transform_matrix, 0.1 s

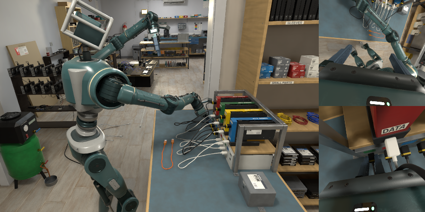R 701 -210 876, 48 -35 -80, -58 -82 1, 17. L 453 11 1329, -9 -43 -90, -58 -71 40, 110. Base. Camera -247 -1049 1514, 51 77 -39, 83 -56 -3
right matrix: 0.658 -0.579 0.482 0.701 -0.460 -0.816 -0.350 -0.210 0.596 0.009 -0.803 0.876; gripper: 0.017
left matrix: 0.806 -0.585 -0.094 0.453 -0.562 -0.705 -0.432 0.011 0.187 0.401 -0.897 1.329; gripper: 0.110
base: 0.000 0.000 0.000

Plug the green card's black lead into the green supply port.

right matrix: 0.658 -0.579 0.482 0.700 -0.461 -0.815 -0.350 -0.210 0.596 0.008 -0.803 0.877; gripper: 0.032
left matrix: 0.806 -0.585 -0.093 0.453 -0.562 -0.705 -0.432 0.010 0.187 0.400 -0.897 1.329
